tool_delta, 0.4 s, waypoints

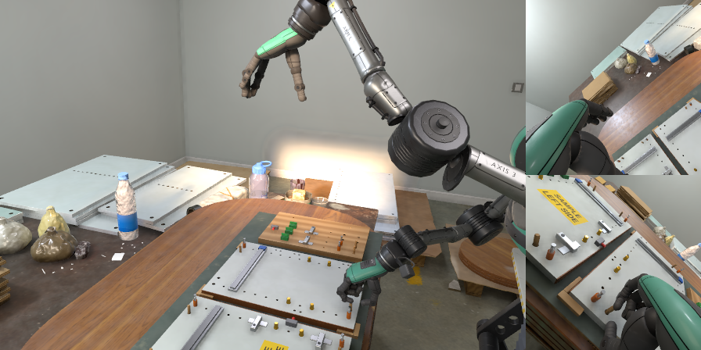R 259 658 861, -3 100 -1, -98 -3 18, 8, tips 18 30 106, 18 63 107, 6 43 74, -10 40 66, -21 39 60. L 31 115 850, 0 100 0, 90 0 -44, 96, tips 15 12 123, 21 -106 124, 4 -106 125, -13 -107 122, -28 -104 102. Base. Camera 884, 1 33 94, 100 -2 0

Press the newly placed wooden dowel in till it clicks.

R500499498503499500506t500499500i497511508m500500500r500500500l500500500 L500497501500500500500 B500500500
